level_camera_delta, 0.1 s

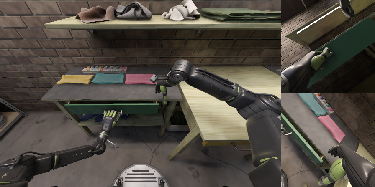R 119 403 376, 4 98 -17, -26 18 95, 92, tips 15 -7 124, 21 100 125, 4 100 125, -12 101 121, -27 99 105. L -180 606 372, 20 46 87, -11 89 -44, 0, tips 54 -100 77, 23 -67 96, 5 -59 91, -13 -56 88, -31 -62 85. Base. Head 0 45. Camera 1279, 0 71 70, 100 0 0

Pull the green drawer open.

R500500500500500500499t500500500i500500500m500500500r500500500l500502500 L500502474500500500500t500500500i500502499m500501498r500501499l500501500 B500500500 E499500
